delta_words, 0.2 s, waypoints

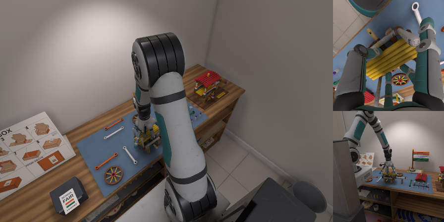R -110 771 527, 1 100 0, -64 0 77, 61, tips 0 -38 147, 100 -33 140, 23 31 146, -22 31 146, -96 -32 142. Base. Camera 887, 0 74 67, 100 0 0

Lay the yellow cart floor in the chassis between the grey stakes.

R right 0 close 15t500511496i501500500m498492498r503493498l496499497 B500500500
